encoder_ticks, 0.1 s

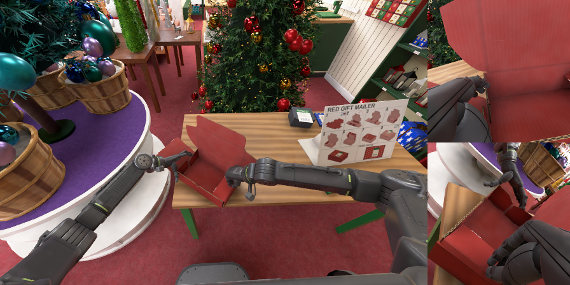R joints 55 50 -90 116 41 -42 28, 422 -92 94, 0 0 -100, 63 77 0, 0, tips 13 32 105, 18 44 106, 3 44 105, -10 45 102, -23 44 91. L joints 26 29 -37 72 89 -46 -19, 530 104 54, -20 -59 -78, -89 44 -11, 81, tips 13 31 89, 17 -110 90, 3 -111 91, -11 -111 87, -26 -105 71. Torso joints 801. Base. Head -3 49. Camera 128 -4 689, 66 -3 -75, -5 -100 0
2674,2618,1024,3362,2512,1567,2365,0,13,32,105,18,44,106,3,44,105,-10,45,102,-23,44,91,2344,2379,1625,2870,3058,1530,1831,81,13,31,89,17,-110,90,3,-111,91,-11,-111,87,-26,-105,71,801,0,0,2048,2016,2602

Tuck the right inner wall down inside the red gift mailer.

2672,2611,1014,3346,2506,1582,2366,0,13,37,105,18,41,106,3,42,105,-10,42,102,-23,44,91,2355,2372,1615,2850,3053,1516,1844,81,12,31,89,9,-96,97,3,-111,91,-11,-111,88,-26,-105,69,799,0,0,2048,2017,2602
